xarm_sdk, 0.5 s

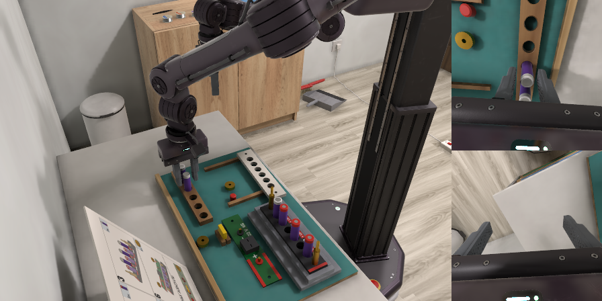R 423 -134 160, 0 0 -100, 0 100 0, 110. L 524 179 64, 0 0 -100, 95 33 0, 32. Base. Camera 487 922 717, -7 -79 -61, -99 11 -3
right.set_servo_cartesian([423.3, -133.9, 160.4, -179.9, -0.1, 180.0])
right.set_gripper_position(850)
left.set_servo_cartesian([523.9, 179.4, 64.0, 179.8, 0.0, 109.1])
left.set_gripper_position(247)
base.move(0.0, 0.0, 0.0)

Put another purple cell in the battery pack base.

right.set_servo_cartesian([423.2, -134.0, 160.5, -179.9, -0.1, 180.0])
left.set_servo_cartesian([523.8, 179.0, 64.0, 179.7, 0.1, 109.1])
left.set_gripper_position(0)
base.move(0.1, 0.0, 0.0)
